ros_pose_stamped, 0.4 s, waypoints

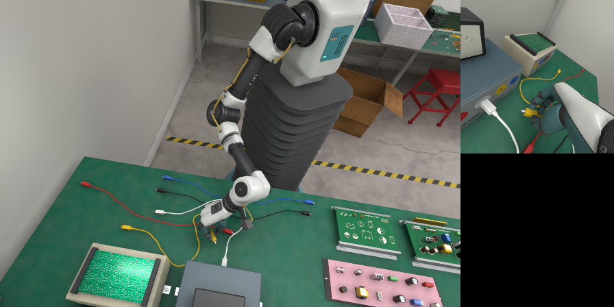R 330 -525 71, 20 -6 -98, -32 -95 -1, 6, tips 14 36 123, 28 56 125, 3 57 124, -10 40 60, -21 39 54. Base. Camera 588 -650 870, -53 32 -78, 42 90 8
pose: {position: {x: 0.3303, y: -0.5254, z: 0.0707}, orientation: {x: 0.981, y: -0.161, z: 0.103, w: 0.014}}
gripper: {position: 0.0057}
thumb: {thumb_x: 0.0138, thumb_y: 0.0358, thumb_z: 0.1231}
index: {index_x: 0.0276, index_y: 0.0557, index_z: 0.1251}
middle: {middle_x: 0.0033, middle_y: 0.0573, middle_z: 0.1241}
ring: {ring_x: -0.0098, ring_y: 0.0403, ring_z: 0.0602}
little: {little_x: -0.0206, little_y: 0.0393, little_z: 0.0544}
base: {forward: 0.0000, left: 0.0000, turn_left: 0.000}

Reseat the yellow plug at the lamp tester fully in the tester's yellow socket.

pose: {position: {x: 0.3120, y: -0.5028, z: 0.0875}, orientation: {x: 0.942, y: -0.322, z: 0.090, w: 0.029}}
gripper: {position: 0.0000}
thumb: {thumb_x: 0.0201, thumb_y: 0.0716, thumb_z: 0.1050}
index: {index_x: 0.0188, index_y: 0.0349, index_z: 0.1161}
middle: {middle_x: 0.0047, middle_y: 0.0389, middle_z: 0.1154}
ring: {ring_x: -0.0098, ring_y: 0.0408, ring_z: 0.0575}
little: {little_x: -0.0210, little_y: 0.0404, little_z: 0.0513}
base: {forward: 0.0001, left: 0.0001, turn_left: 0.000}
